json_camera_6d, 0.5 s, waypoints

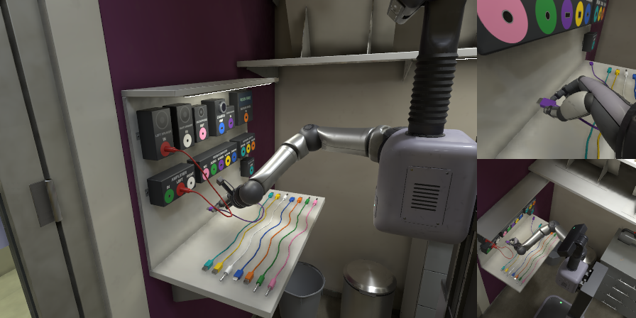R -77 166 974, -73 59 34, 23 -25 94, 6, tips 13 27 105, 13 53 106, 6 38 55, -8 35 49. Base. Camera 534, -4 -95 -30
{"arm": {"position": [-0.077, 0.166, 0.974], "rotation": [-0.639, -0.768, -0.048, 0.232, -0.252, 0.940], "gripper": 0.006, "thumb": [0.013, 0.027, 0.105], "index": [0.013, 0.053, 0.106], "middle": [0.006, 0.038, 0.055], "ring": [-0.008, 0.035, 0.049]}, "base": [0.000, 0.000, 0.000]}

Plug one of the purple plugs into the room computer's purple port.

{"arm": {"position": [-0.003, 0.047, 0.974], "rotation": [-0.587, -0.807, 0.067, 0.405, -0.220, 0.887], "gripper": 0.000, "thumb": [0.015, 0.046, 0.098], "index": [0.016, 0.034, 0.099], "middle": [0.006, 0.038, 0.053], "ring": [-0.008, 0.036, 0.047]}, "base": [0.000, 0.000, 0.001]}
